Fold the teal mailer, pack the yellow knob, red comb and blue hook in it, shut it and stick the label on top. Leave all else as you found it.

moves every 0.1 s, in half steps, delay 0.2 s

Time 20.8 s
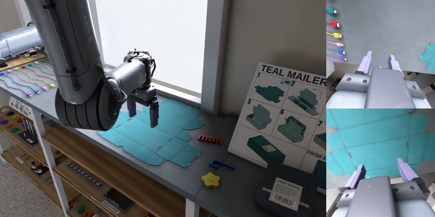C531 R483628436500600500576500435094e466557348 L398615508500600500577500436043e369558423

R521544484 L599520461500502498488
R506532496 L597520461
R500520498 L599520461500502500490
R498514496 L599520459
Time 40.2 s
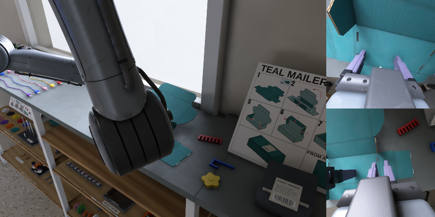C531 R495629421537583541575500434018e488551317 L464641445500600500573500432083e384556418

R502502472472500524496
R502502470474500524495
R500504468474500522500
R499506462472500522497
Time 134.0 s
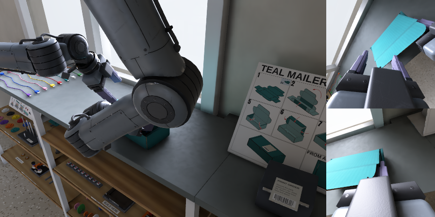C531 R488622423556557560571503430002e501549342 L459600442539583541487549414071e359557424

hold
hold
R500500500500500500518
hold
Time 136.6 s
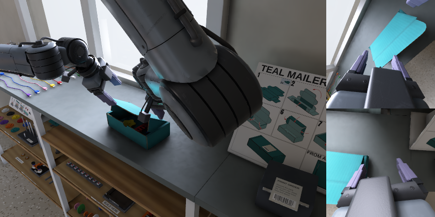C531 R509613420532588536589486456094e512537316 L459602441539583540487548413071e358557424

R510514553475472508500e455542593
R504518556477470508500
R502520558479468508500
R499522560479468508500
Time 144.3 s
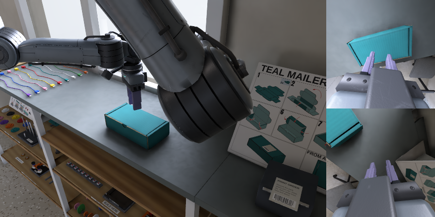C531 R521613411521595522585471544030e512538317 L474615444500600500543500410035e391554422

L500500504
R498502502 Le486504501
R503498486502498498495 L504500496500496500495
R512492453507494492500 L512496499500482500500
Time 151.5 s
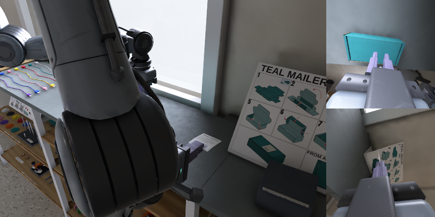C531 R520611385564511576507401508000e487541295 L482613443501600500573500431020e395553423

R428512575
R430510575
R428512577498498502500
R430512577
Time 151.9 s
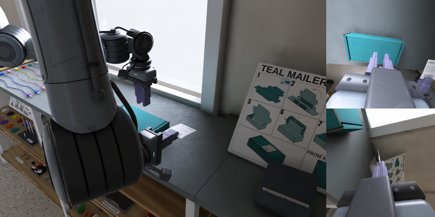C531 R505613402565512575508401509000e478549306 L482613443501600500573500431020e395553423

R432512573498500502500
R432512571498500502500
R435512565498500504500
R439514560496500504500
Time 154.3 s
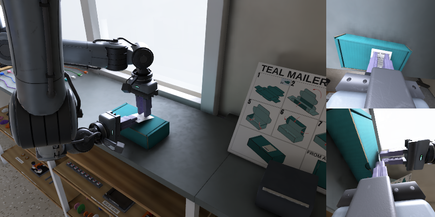C531 R473623435564517575511401512000e450557338 L481625444499600500576500435020e395553424

R500500500498500500513 L494518500
L492516497
R498500498500500500500
hold
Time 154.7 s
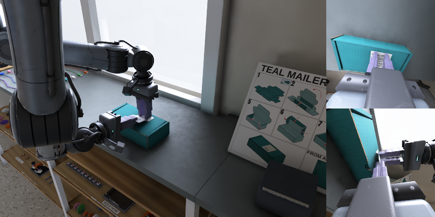C531 R474623435564517575511402513000e450557338 L482627444500600500576500435020e396553424

hold
hold
R500498498 L492514497498500502500
R498494498
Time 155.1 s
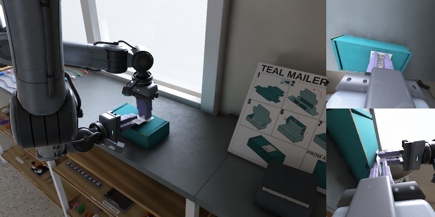C531 R474623435564517575511401513013e450557338 L482627444501600500576500435020e395553424

R491492489
R474492470498500502500e504500472
R461502453493500508496e501498462
R469532460487500513500
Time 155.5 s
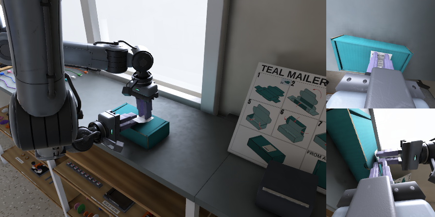C531 R473622435564517575511401513013e451557336 L482627444501600500576500435020e395553424

R482550479483500515496
R498544500485500511500
R507530511489500507500 L488514493
R507514509496500504497 L483514485
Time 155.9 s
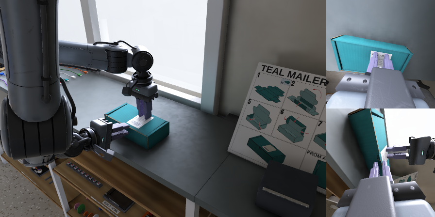C531 R467628427562530572520405523010e450556331 L482627444501600500576500435020e395553424

R502506502498500502497 L474514476
L468514468
L468514468
R502502500498500502497 L470512470
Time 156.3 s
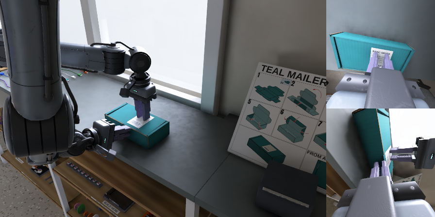C531 R468631428562533572522406525005e450556332 L480627442501600501576500435020e393554424

L470512468
L470512468
L474510472
L481510481
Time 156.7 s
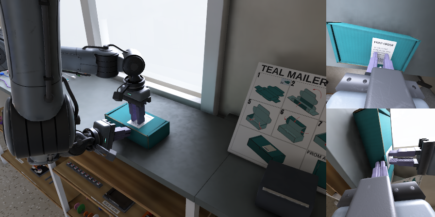C531 R468631428561535571523406526003e451557332 L475627437501600501576500435020e388555422

hold
hold
hold
hold
hold
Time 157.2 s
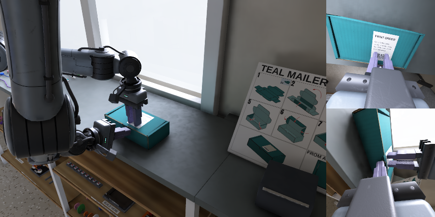C531 R468631428561534571523406526000e451556332 L473628435501600501576500435020e385556421

L496498496
R500498498500500500519 L498484498498500502503
R489490481 L494460506
R483480459500500500532 L479444514502500498514
R497470438496500504500 L448446528506500494500
R521460429491500507540 L423452540511500491524
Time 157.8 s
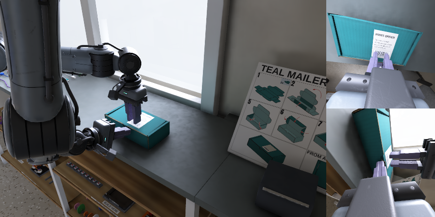C531 R467630427561534571522406526000e451556330 L473623435500600500576500435020e384556421

R538456427489500509533 L414456546513500491500
R537458431489500507525 L416458546513500491506
R530466442492500505500 L429466539511500493500
R523474458496500506500 L446474528506500494500
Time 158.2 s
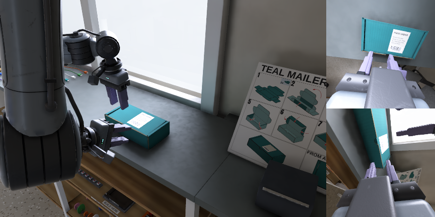C531 R470622412559542569527409531039e460553312 L458612443506600507576500435044e366558424

R516486477 L473486516504500496500
hold
hold
L500500502
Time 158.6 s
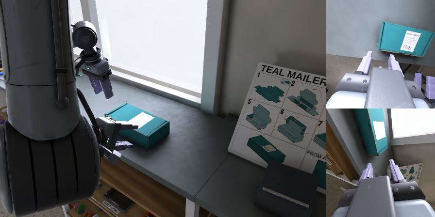C531 R475616402557547567531412535050e468548301 L447606449511599512576500435050e352556425

hold
hold
hold
hold
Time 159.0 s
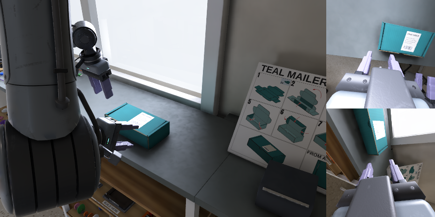C531 R475616403557547567531411535050e468548301 L447606450511599513576500435050e352556425

hold
hold
hold
hold
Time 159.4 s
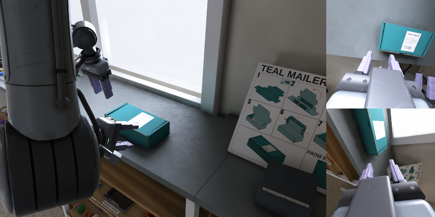C531 R476616403558546567530411535050e468548301 L447606450511599513576500435050e352556425

hold
hold
hold
hold
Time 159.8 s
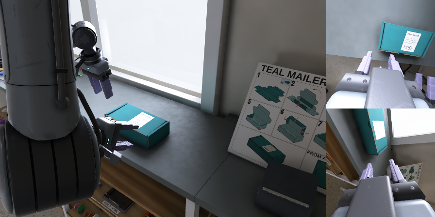C531 R476616403558546567530411535050e468548301 L447606450511599513576500435050e352556425

done
